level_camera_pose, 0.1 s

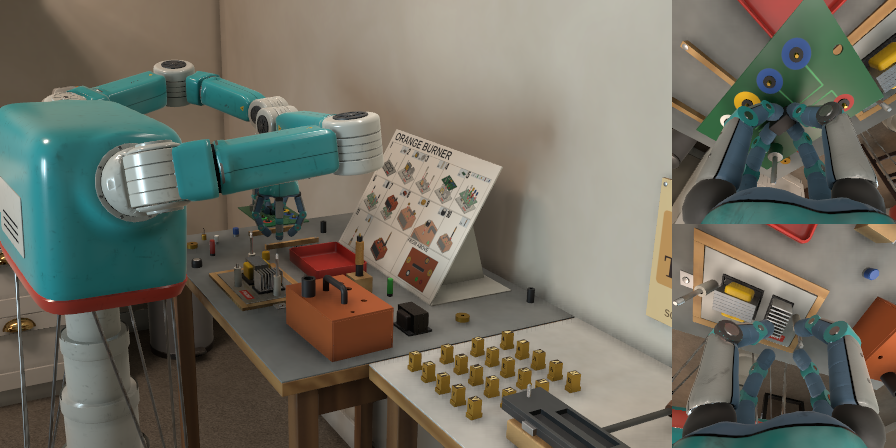R -112 507 1584, -1 100 0, 6 0 -100, 31, tips 0 -22 123, 23 0 123, 0 23 123, -22 0 123. L -141 521 1788, 1 100 0, 44 -1 -90, 17, tips 0 13 122, 10 0 123, 0 -18 122, -11 0 123. Base. Camera 638, 0 30 95, 100 0 0
R472627646499600500506500400031t500500500i500500500m500500500r500500500 L465630697501600500544499410017t500500500i500500500m500500500r500500500 B500500500

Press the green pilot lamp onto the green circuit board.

R484622645499600499519500402031t500499500i501500500 L464627685501600500543499410002t500475482i464500468m500535473r533499473
